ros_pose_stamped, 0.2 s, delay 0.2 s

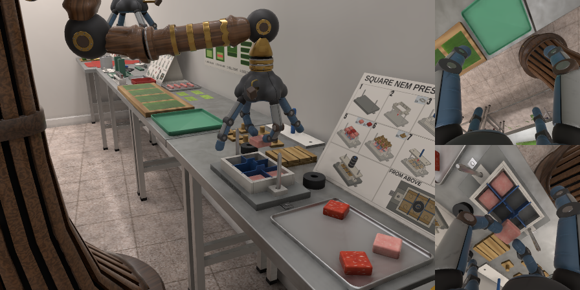R 436 -406 109, 0 -1 -100, 20 98 -1, 37, tips 0 -28 163, 121 0 174, 0 29 163, -132 0 169. L 425 252 325, 0 0 -100, 0 -100 0, 195, tips 0 110 179, 110 0 179, 0 -110 179, -110 0 179. Base. Camera -235 -1057 424, 59 73 -34, 77 -63 -2
right_pose: {position: {x: 0.4358, y: -0.4063, z: 0.1092}, orientation: {x: -0.103, y: -0.995, z: 0.004, w: 0.000}}
right_gripper: {position: 0.0369}
right_thumb: {thumb_x: 0.0000, thumb_y: -0.0277, thumb_z: 0.1633}
right_index: {index_x: 0.1208, index_y: 0.0001, index_z: 0.1741}
right_middle: {middle_x: -0.0003, middle_y: 0.0288, middle_z: 0.1630}
right_ring: {ring_x: -0.1318, ring_y: 0.0000, ring_z: 0.1692}
left_pose: {position: {x: 0.4248, y: 0.2519, z: 0.3251}, orientation: {x: 1.000, y: 0.000, z: -0.001, w: 0.000}}
left_gripper: {position: 0.1954}
left_thumb: {thumb_x: 0.0000, thumb_y: 0.1098, thumb_z: 0.1788}
left_index: {index_x: 0.1098, index_y: 0.0000, index_z: 0.1788}
left_middle: {middle_x: 0.0000, middle_y: -0.1098, middle_z: 0.1788}
left_ring: {ring_x: -0.1098, ring_y: 0.0000, ring_z: 0.1788}
base: {forward: 0.0000, left: 0.0000, turn_left: 0.000}

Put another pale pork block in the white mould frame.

right_pose: {position: {x: 0.4391, y: -0.3823, z: 0.0818}, orientation: {x: -0.133, y: -0.991, z: 0.001, w: 0.003}}
right_gripper: {position: 0.0221}
right_thumb: {thumb_x: 0.0000, thumb_y: -0.0239, thumb_z: 0.1611}
right_index: {index_x: 0.1209, index_y: 0.0001, index_z: 0.1741}
right_middle: {middle_x: -0.0003, middle_y: 0.0228, middle_z: 0.1592}
right_ring: {ring_x: -0.1320, ring_y: 0.0000, ring_z: 0.1691}
left_pose: {position: {x: 0.4248, y: 0.2517, z: 0.3252}, orientation: {x: 1.000, y: 0.000, z: 0.000, w: 0.000}}
base: {forward: -0.0001, left: -0.0001, turn_left: 0.000}
